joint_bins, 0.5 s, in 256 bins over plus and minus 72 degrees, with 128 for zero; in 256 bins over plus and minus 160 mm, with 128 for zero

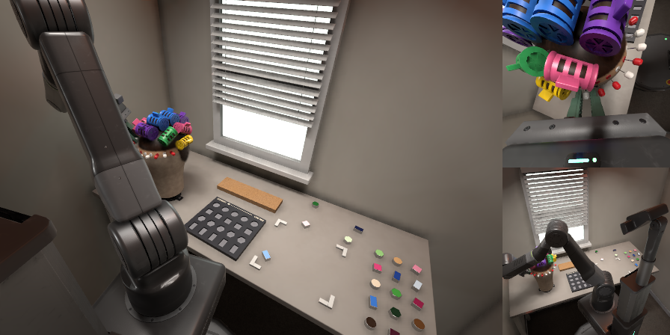R joints -59 40 80 -28 79 156, 446 329 248, 26 -47 -85, -97 -11 -24, 14. Torso joints 433. Base. Camera -204 -259 672, 81 18 -56, 26 -96 6

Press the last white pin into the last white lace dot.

125 126 122 129 134 128 116 128 128 128 128
